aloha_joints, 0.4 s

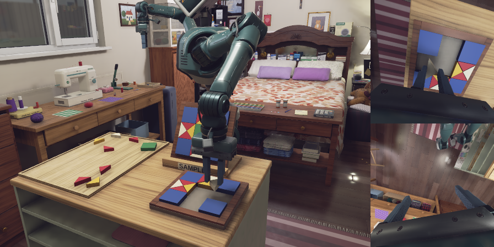R joints -8 122 32 111 -52 97 -145, 343 -330 380, 0 0 -100, 0 100 0, 110. L joints 50 118 -99 78 -57 53 7, 84 717 73, 0 0 -100, 86 -51 0, 27. Torso joints 458. Base. Camera 181 1415 461, -3 -95 -31, -100 4 -3
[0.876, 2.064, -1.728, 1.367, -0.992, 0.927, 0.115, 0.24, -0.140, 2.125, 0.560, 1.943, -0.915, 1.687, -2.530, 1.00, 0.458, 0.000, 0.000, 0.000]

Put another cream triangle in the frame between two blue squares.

[0.939, 2.036, -1.857, 1.264, -0.919, 0.905, -0.004, 0.19, -0.141, 2.125, 0.560, 1.944, -0.916, 1.687, -2.530, 1.00, 0.458, 0.000, 0.000, 0.000]
